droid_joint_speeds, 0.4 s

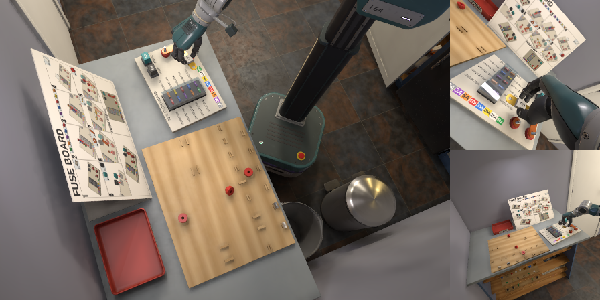R joints -49 20 47 128 33 -59 21, 225 -475 104, 2 -1 -100, 80 -60 3, 18, tips 16 30 125, 24 63 125, 7 62 126, -10 43 56, -22 42 51. Torso joints 872. Base. Camera 796 -244 1045, -32 -2 -95, -31 95 8

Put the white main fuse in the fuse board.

[-0.03, -0.26, 0.27, -0.13, 0.14, 0.08, -0.23, 0.97, 0.000, 0.000, 0.000, 0.000, 0.000, 0.000, 0.000, 0.000, 0.000, 0.000, 0.000, 0.000, 0.000, 0.000, 0.000, -0.002, 0.000, 0.000, 0.000]
